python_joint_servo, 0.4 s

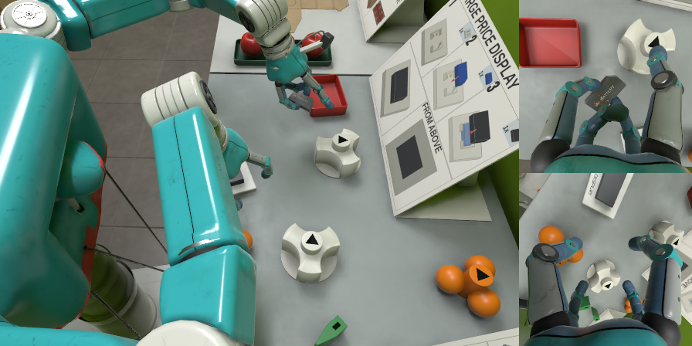R joints 102 44 -69 118 91 -81 107, 392 -38 159, 27 19 -94, 95 -18 24, 79, tips 0 -46 123, 47 0 123, 0 46 123, -47 0 123. L joints 77 51 -54 100 -108 89 15, 549 179 114, 37 -8 -92, 61 -72 31, 43, tips 0 74 123, 18 0 124, 0 17 79, -18 0 124. Torso joints 373. Camera 381 -404 667, 8 59 -81, 99 -14 -1
right.servo_j([1.782, 0.773, -1.209, 2.067, 1.583, -1.418, 1.865])
right.gripper.move(0.079)
right.move_thumb(0.000, -0.046, 0.123)
right.move_index(0.047, 0.000, 0.123)
right.move_middle(0.000, 0.046, 0.123)
right.move_ring(-0.047, 0.000, 0.123)
left.servo_j([1.349, 0.886, -0.937, 1.754, -1.891, 1.560, 0.259])
left.gripper.move(0.043)
left.move_thumb(0.000, 0.074, 0.123)
left.move_index(0.018, 0.000, 0.124)
left.move_middle(0.000, 0.017, 0.079)
left.move_ring(-0.018, 0.000, 0.124)
torso.move(0.373)

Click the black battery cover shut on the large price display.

right.servo_j([1.784, 0.767, -1.210, 2.061, 1.582, -1.418, 1.864])
right.gripper.move(0.080)
right.move_index(0.046, 0.000, 0.123)
right.move_middle(0.000, 0.047, 0.123)
right.move_ring(-0.046, 0.000, 0.123)
left.servo_j([1.346, 0.891, -0.935, 1.754, -1.890, 1.558, 0.254])
left.move_thumb(0.000, 0.073, 0.123)
left.move_index(-0.001, 0.000, 0.115)
left.move_ring(0.001, 0.000, 0.114)
